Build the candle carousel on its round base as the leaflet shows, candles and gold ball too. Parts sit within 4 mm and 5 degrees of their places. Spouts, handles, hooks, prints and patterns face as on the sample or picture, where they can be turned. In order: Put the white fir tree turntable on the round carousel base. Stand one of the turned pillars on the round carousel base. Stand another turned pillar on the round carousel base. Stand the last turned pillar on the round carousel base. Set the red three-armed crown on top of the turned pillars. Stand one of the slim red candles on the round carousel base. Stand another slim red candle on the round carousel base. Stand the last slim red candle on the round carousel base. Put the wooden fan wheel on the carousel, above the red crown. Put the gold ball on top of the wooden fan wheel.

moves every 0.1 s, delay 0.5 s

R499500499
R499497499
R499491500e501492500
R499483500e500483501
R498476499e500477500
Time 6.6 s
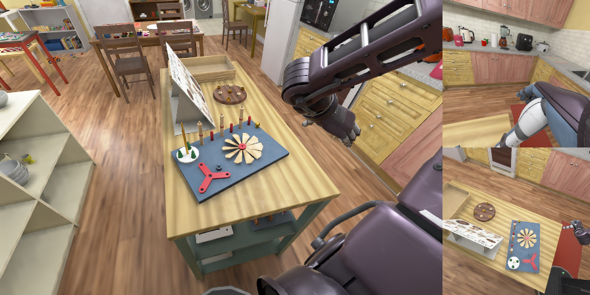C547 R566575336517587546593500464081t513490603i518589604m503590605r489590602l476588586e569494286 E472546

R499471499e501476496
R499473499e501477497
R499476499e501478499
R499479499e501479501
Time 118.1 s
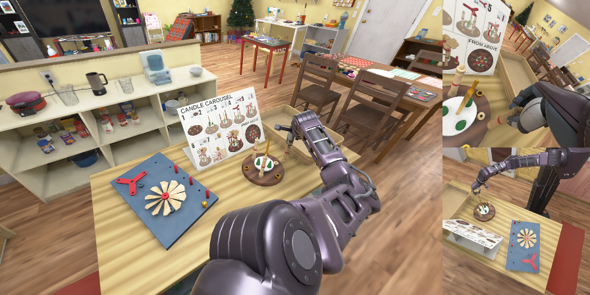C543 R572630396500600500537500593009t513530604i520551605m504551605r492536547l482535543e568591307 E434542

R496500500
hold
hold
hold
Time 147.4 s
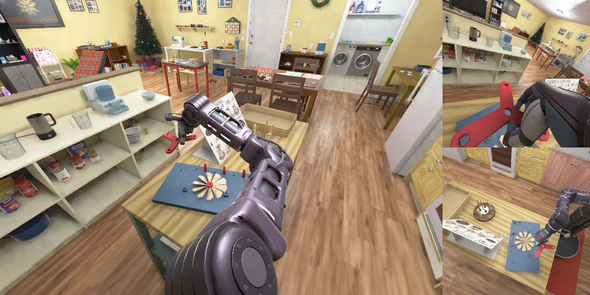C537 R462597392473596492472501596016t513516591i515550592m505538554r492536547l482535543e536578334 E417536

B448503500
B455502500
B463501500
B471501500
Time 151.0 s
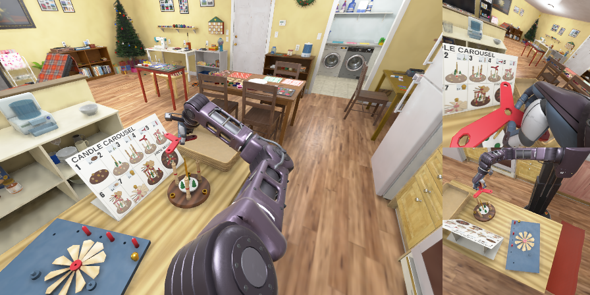C537 R462597391473596491472500596016t513516591i515550592m505538554r492536547l482535543e532578336 E417536

hold
hold
hold
hold
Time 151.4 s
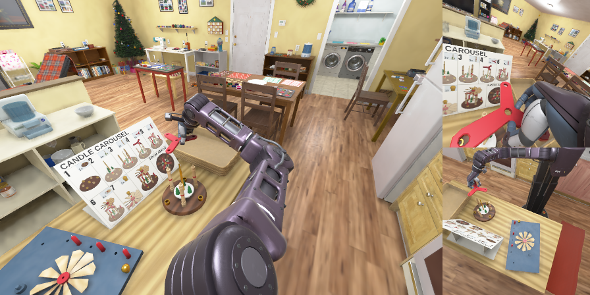C537 R462597391473596491472501596016t513516591i515550592m505538554r492536547l482535543e532578334 E417536

hold
hold
hold
E512502
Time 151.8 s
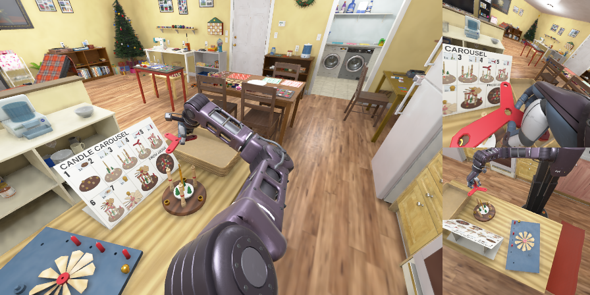C537 R462597392473596492472500596016t513516591i515550592m505538554r492536547l482535543e532578335 E417536

E538508
E572515
E601521
E616524
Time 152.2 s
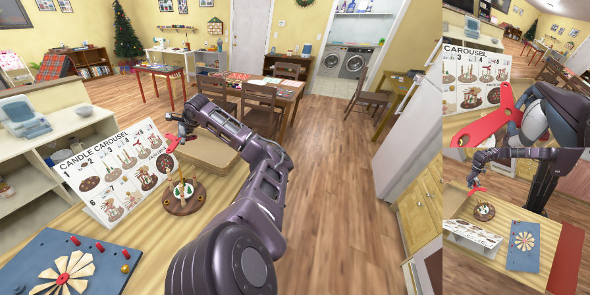C537 R462597392473596492472500596016t513516591i515550592m505538554r492536547l482535543e532578335 E417536

E612523
E590518
E555511
hold
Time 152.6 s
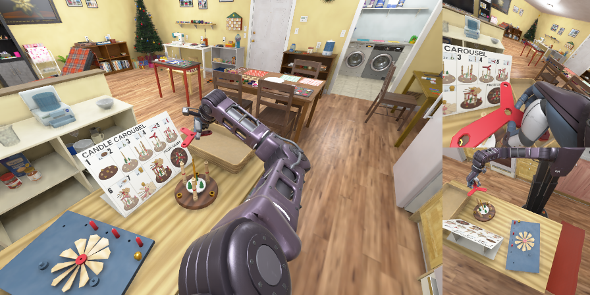C539 R493596397472596497490500599016t513516591i515550592m505538554r492536547l482535543e551578328 E428538

hold
hold
Rt498502499
hold
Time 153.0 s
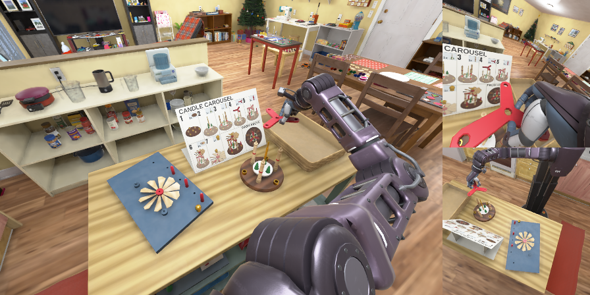C544 R571594382473596510536500593016t513516591i515550592m505538554r492536547l482535543e591576295 E455544

hold
R498505501500498500500
R497511503500496500500
R497518505500494500500
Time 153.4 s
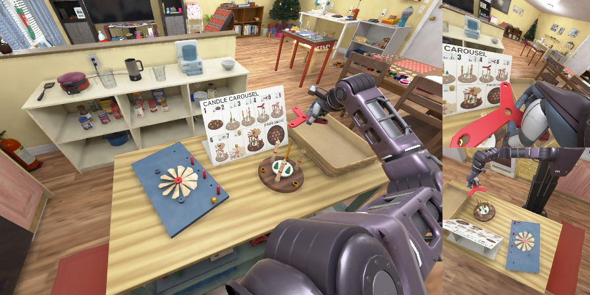C545 R576594380474596511540500592016t513516591i515550592m505538554r492536547l482535543e594575292 E457544

R496524506501491500500
R495529506501488500500t501501499
R496533505500486500500e494513502
R497531503500487500500t501503499i502493496e494514502
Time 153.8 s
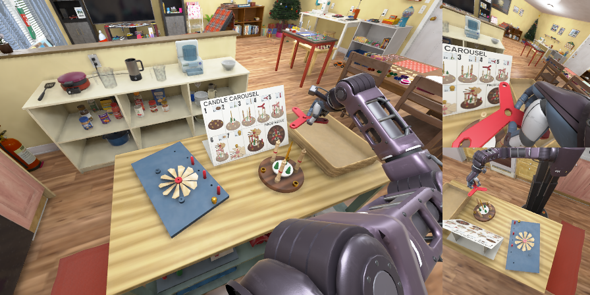C545 R576595380473596510538501593016t512516591i515550592m505538554r492536547l482535543e593576292 E457544

R497528501501489500500t500504499i501492496m500500499
R497522499501491500500t500503499i501493497
R498517499500494500500t500501499i501494497
R498512499500496500500
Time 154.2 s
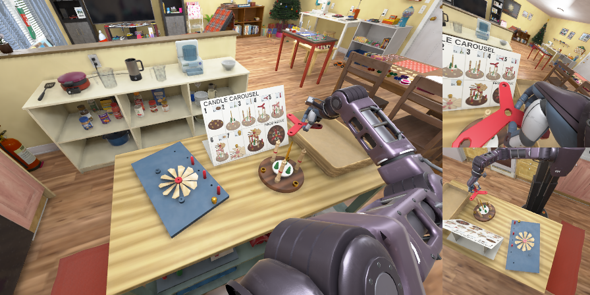C545 R574607383472596506522500597016t513516591i515550592m505538554r492536547l482535543e592579292 E457544

R498508499m500500501
R499504499
R499501499500499499500
hold
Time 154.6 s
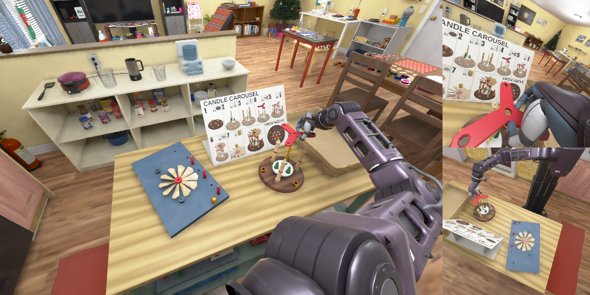C545 R574616383471596503510500599015t513517591i515551592m505538553r492536547l482535543e591582292 E457544

R499500500500500500500
hold
hold
R498499499
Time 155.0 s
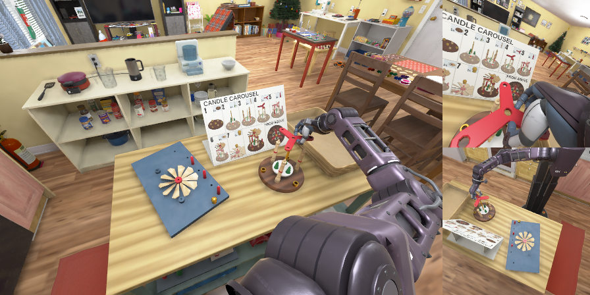C545 R574619383471596502508500600016t513516591i515550592m505538554r492536547l482535543e591583292 E457544

hold
hold
hold
R499500499500499501500
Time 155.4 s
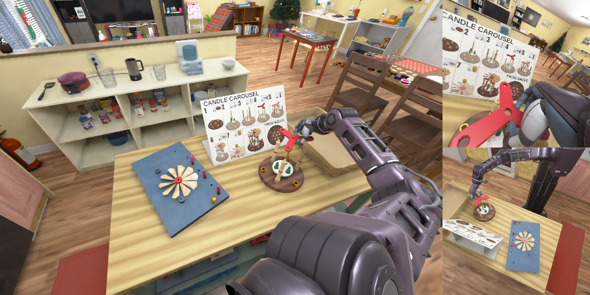C545 R574619383471596502507500600016t513516591i515550592m505538554r492536547l482535543e590583292 E457544

R498501499501499502500
R498501498501499503500
R498502498501499503500
R498504498501499503500
R498507498501499503500
R499514499
